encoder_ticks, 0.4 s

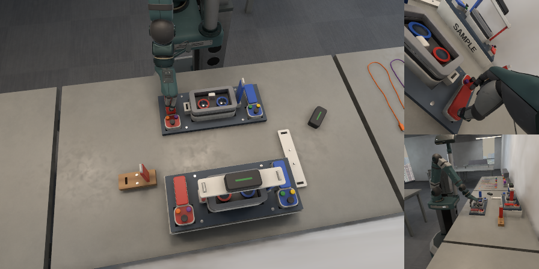R joints -78 10 136 -4 -13, 141 434 68, 14 1 -99, 2 100 1, 35, tips 15 12 124, 15 81 125, 6 44 75. Torso joints 487. Base. Camera 139 894 826, -10 -38 -92, -98 20 3
1155,2161,3596,1998,1903,35,15,12,124,15,81,125,6,44,75,487,0,0,2048

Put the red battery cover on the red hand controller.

1155,2154,3595,2006,1903,35,15,12,124,15,81,125,7,44,74,487,0,0,2048
